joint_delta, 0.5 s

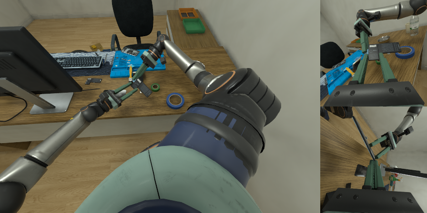R joints 24 44 -3 79 103 -97 27, 454 -280 175, 10 86 -50, 31 45 84, 0. L joints 63 4 -96 67 -4 24 -130, 430 -235 164, -1 -99 -14, -96 5 -28, 33. Torso joints 344. Camera 84 -51 598, 33 -38 -86, -76 -65 0

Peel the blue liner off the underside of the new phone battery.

R488505498487525511688500 L500500500502500497501467
